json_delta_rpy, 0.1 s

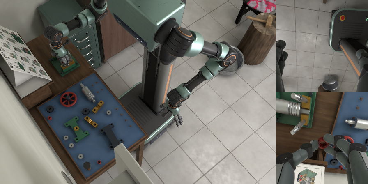R 377 -293 989, 2 5 -100, -18 98 4, 8, tips 0 -14 145, 12 11 146, -12 11 146. L 92 311 833, 0 0 -100, 0 -100 0, 126, tips 0 75 145, 12 -74 147, -12 -74 147. Base. Camera 719 670 2446, -32 -33 -89, -74 67 2

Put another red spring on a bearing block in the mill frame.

{"right": {"position": {"x": -14.0, "y": -11.1, "z": 7.0}, "grip": 0.00}}
